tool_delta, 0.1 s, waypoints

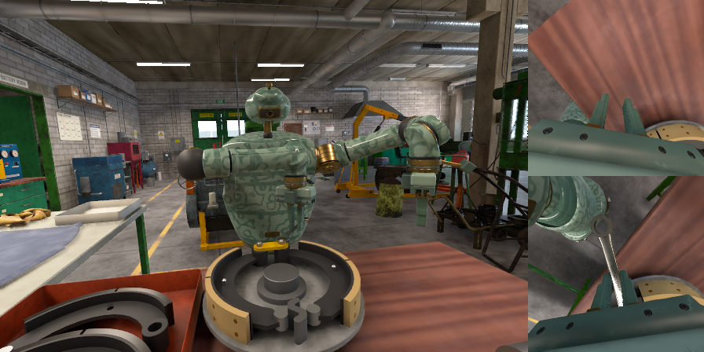R 87 253 710, -1 100 -2, 86 0 -51, 16. L 385 206 584, 0 100 1, -56 1 -83, 26. Base. Camera 358, -1 14 99, 100 4 0

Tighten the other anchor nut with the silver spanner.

R490503500500500499484 L499500500 B500500500
